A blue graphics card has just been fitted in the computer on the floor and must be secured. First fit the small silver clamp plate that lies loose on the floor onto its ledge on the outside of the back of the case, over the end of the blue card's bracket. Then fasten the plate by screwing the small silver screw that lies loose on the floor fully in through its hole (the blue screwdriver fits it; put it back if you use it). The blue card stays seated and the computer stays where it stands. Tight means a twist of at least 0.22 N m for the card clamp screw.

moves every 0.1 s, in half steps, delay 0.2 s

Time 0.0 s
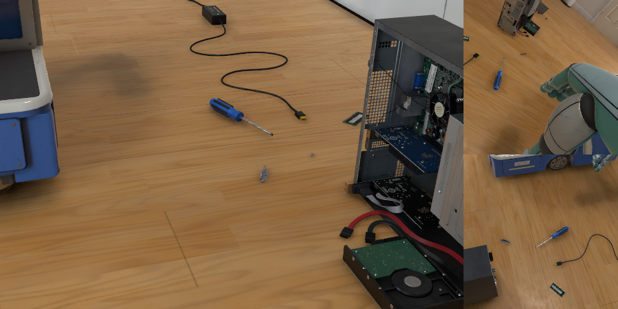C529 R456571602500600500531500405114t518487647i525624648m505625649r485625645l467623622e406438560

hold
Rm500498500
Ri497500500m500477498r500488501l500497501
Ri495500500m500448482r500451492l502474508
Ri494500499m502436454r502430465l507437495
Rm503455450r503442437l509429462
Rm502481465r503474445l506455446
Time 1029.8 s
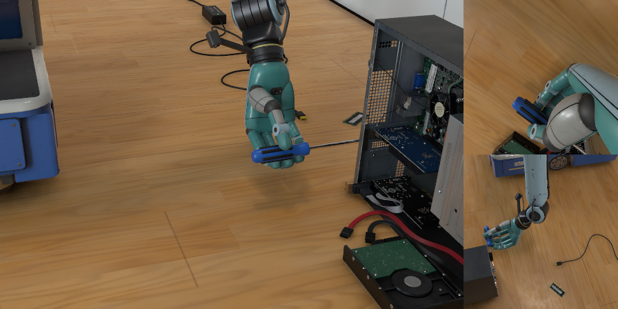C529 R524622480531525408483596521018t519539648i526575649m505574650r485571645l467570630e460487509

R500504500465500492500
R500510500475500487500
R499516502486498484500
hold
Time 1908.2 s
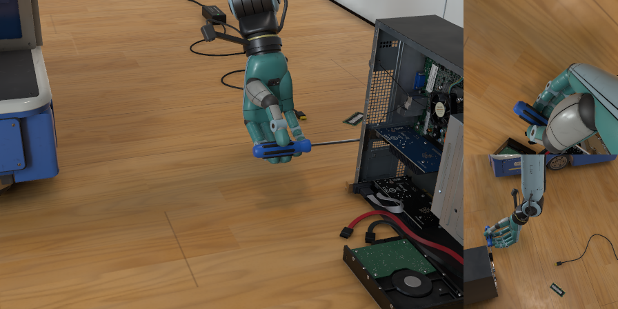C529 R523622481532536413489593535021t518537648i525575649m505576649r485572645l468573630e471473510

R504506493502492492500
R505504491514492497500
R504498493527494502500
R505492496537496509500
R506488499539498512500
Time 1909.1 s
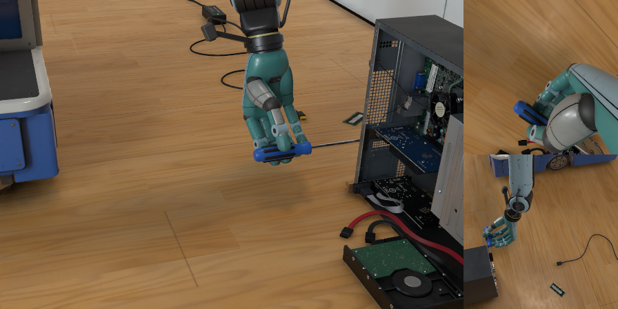C529 R523623481533555423485583553021t519537648i525575649m505576649r485572645l468573630e476464502

R502504513465506492500
R503506507460502489500
R503500499469496493500
R504494493480490497500
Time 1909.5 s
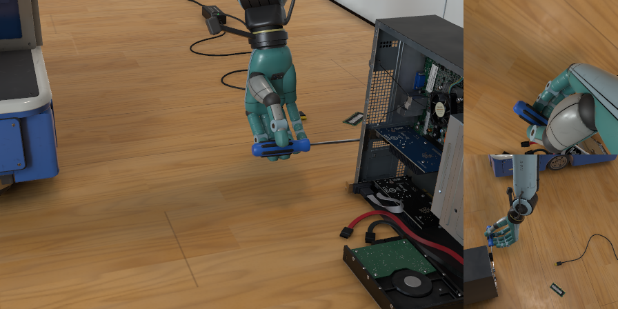C529 R523622483528546416488589545021t519537648i525575649m505576649r485572645l468573630e473470508

R505492491490490501500
hold
R504496498498496499500
hold
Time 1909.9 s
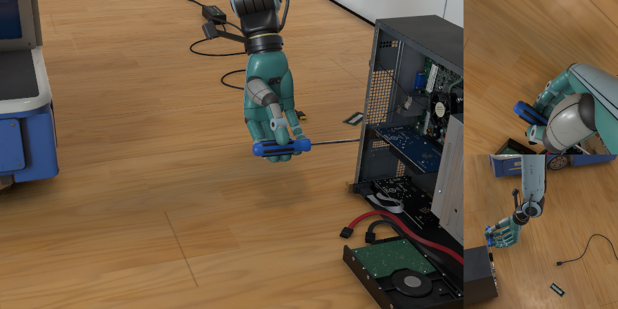C529 R523622481532536412488593534021t519537648i525575649m505576649r485572645l468573630e472472510

hold
hold
R504492500499498506500t498519494
R506484499498498511500
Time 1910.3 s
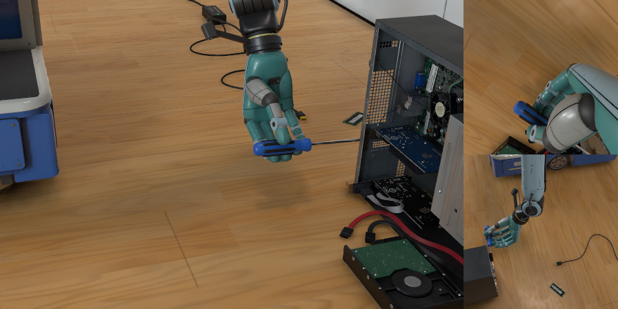C529 R523621481533536413488593534021t518537648i525575649m505576649r485572645l468573630e472472510

R507482497509498515500
R505484496524500515500
R506486494535502515500
R506490494539502512500
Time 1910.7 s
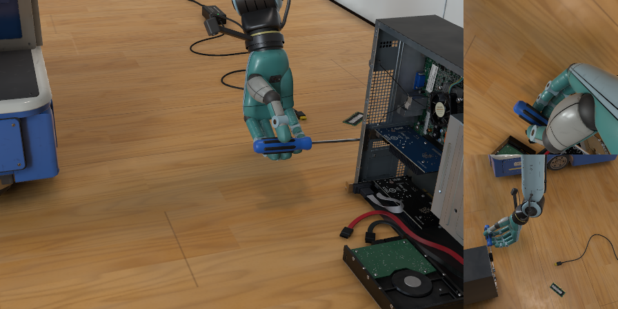C529 R523620481532539413483592535021t518537648i525575649m505576649r485572645l468573630e473469508

R506500490533496504500
R506510487520492494500
R505516489499492486500
R502514497482494484500
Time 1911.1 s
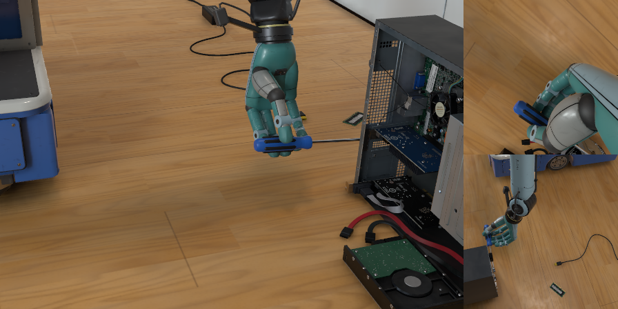C529 R523620480529555422478583551021t518537648i525575649m505576649r485572645l468573630e477462501

R502510504468496483500
R502506508463498484500
R502502513470504488500
R500498519481510493500
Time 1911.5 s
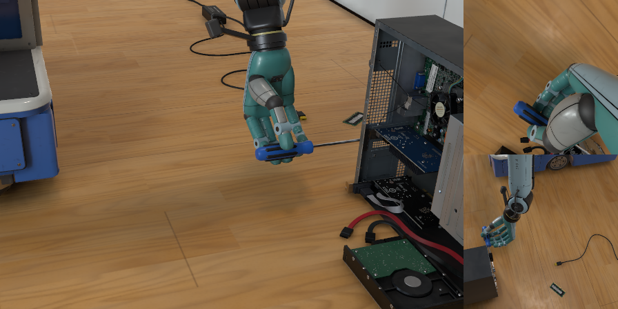C529 R524622479536546419483589543021t518537648i525575649m505576649r485572645l468573630e473468505

R501496517490510496500
hold
hold
hold
